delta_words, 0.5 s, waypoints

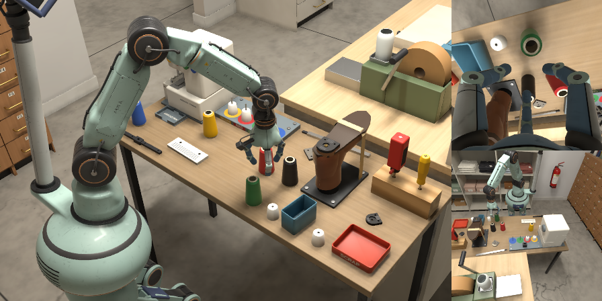R 43 1084 1252, 0 100 0, -9 0 100, 60, tips 0 -38 146, 33 19 147, -33 19 147. Base. Camera 2025, -5 63 77, 100 7 0

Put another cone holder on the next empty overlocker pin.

R right 10 down 42 near 83 cw 3 open 1t500500500i500500500m500500500 B500500500
